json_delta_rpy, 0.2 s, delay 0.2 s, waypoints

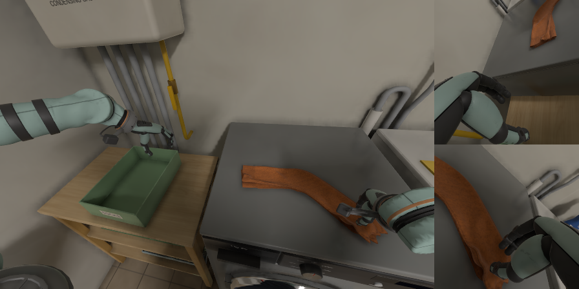R 492 -174 899, 5 -2 -100, 97 -23 5, 22, tips 13 22 104, 18 57 105, 4 56 105. L 470 389 982, 1 0 -100, -83 56 -1, 52, tips 13 -7 104, 18 -71 105, 3 -72 105. Base. Head 24 28. Camera 186 38 1309, 69 35 -63, 39 -92 -8

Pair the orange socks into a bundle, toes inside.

{"right": {"position": {"x": 2.0, "y": -8.5, "z": 10.1}, "rotation": {"roll": 0.1, "pitch": -0.7, "yaw": 13.5}, "grip": 0.57, "thumb": {"thumb_x": 0.0, "thumb_y": -12.0, "thumb_z": 0.0}, "index": {"index_x": 0.0, "index_y": 12.0, "index_z": 0.0}, "middle": {"middle_x": 0.0, "middle_y": 12.0, "middle_z": 0.0}}, "left": {"position": {"x": 0.2, "y": -0.3, "z": 0.1}, "thumb": {"thumb_x": 0.0, "thumb_y": 0.1, "thumb_z": 0.0}, "index": {"index_x": 0.0, "index_y": 0.1, "index_z": -0.1}, "middle": {"middle_x": 0.1, "middle_y": -0.6, "middle_z": -0.1}}, "base": {"forward": 0.1, "left": 0.1, "turn_left": 0.0}}
